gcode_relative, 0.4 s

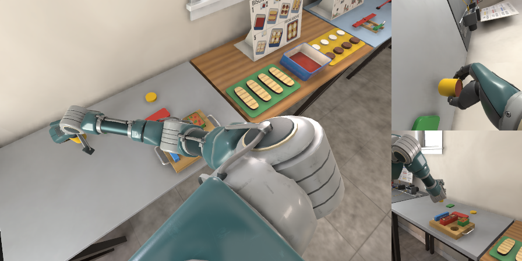R 672 99 75, 51 -17 -84, 32 95 0, 44, tips 15 16 124, 24 76 126, 6 75 125, -10 41 58, -21 40 53. Base. Camera 101 -46 687, 33 -33 -88, -70 -71 0

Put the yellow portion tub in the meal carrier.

G91 G1 X-1.3 Y0.0 Z79.6 A0.0 B0.0 C0.0 S29.1
M100 (ring) -0.4 0.8 -1.4
M100 (little) -0.4 1.0 -1.0
